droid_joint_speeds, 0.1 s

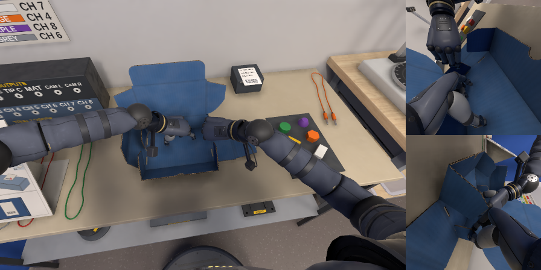R joints 18 35 -37 109 42 -42 -65, 545 -105 56, 75 -1 -66, 2 100 0, 0, tips 15 41 124, 16 53 125, 6 45 63, -10 43 56, -22 42 51. L joints 71 27 -99 86 81 -33 -31, 540 6 16, 21 2 -98, -9 100 0, 57, tips 15 2 124, 15 -96 125, 6 -44 74, -10 -40 66, -22 -40 59. Torso joints 754. Camera 119 -11 617, 58 -9 -81, -15 -99 0

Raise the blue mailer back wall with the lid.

[0.08, 0.05, -0.06, -0.07, 0.28, -0.06, -0.08, 1.00, 0.000, 0.000, 0.000, 0.000, 0.000, 0.000, 0.000, 0.000, 0.000, 0.000, 0.000, 0.000, 0.000, 0.000, 0.000, 0.03, 0.08, 0.02, 0.12, -0.06, -0.01, 0.17, 0.56, 0.000, 0.000, 0.000, 0.000, 0.000, 0.000, 0.000, 0.000, 0.000, 0.000, 0.000, 0.000, 0.000, 0.000, 0.000, 0.000]
